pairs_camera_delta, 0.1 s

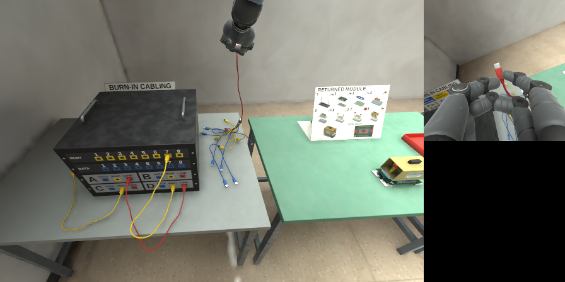R 91 -382 745, -1 -9 100, 92 40 5, 0, tips 0 0 169, 15 25 179, -15 -24 120. Base. Head -3 43. Camera 1572, 0 -73 -68

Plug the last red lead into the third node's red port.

position x=+1 y=+0 z=+1 rotation rx=-0.1 ry=+0.0 rz=+0.0 thumb thumb_x=+0 thumb_y=+17 thumb_z=-12 index index_x=+0 index_y=-23 index_z=-8 middle middle_x=+0 middle_y=-1 middle_z=-1 | base forward=+0 left=+0 turn_left=+0.0 | head pan=+0.0 tilt=+0.1
